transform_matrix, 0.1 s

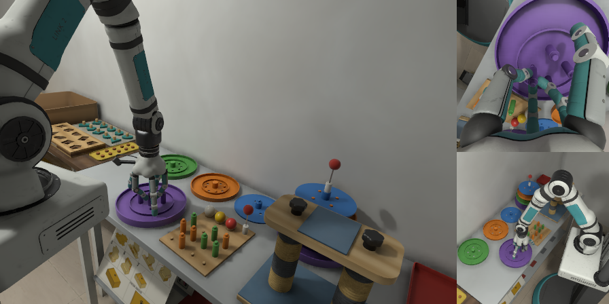R 452 18 71, 0 0 -100, 88 -47 0, 13, tips 0 -14 146, 89 -29 145, 8 12 145, -9 12 146, -89 -29 145. Base. Camera -172 -459 583, 86 31 -40, 37 -92 9
matrix: 0.466 0.885 0.001 0.452 0.885 -0.466 -0.001 0.018 -0.001 0.001 -1.000 0.071; gripper: 0.013; thumb: 0.000 -0.014 0.146; index: 0.089 -0.029 0.145; middle: 0.008 0.012 0.145; ring: -0.009 0.012 0.146; little: -0.089 -0.029 0.145
base: 0.000 0.000 0.000

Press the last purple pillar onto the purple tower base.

matrix: 0.466 0.885 0.000 0.451 0.885 -0.466 -0.001 0.017 -0.001 0.001 -1.000 0.061; gripper: 0.000; thumb: 0.000 -0.001 0.138; middle: 0.002 0.002 0.139; ring: -0.001 0.001 0.140; little: -0.089 -0.029 0.146
